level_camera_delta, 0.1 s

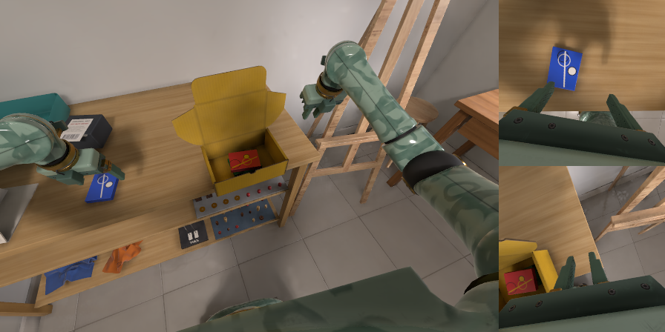R 197 408 518, -6 94 34, 98 -1 21, 26. L -411 458 306, -3 97 24, 99 0 15, 98. Base. Head -13 53. Camera 555, 0 80 61, 100 0 0

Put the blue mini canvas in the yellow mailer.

R500500500 L452511513501500501500 B500500500 E500500
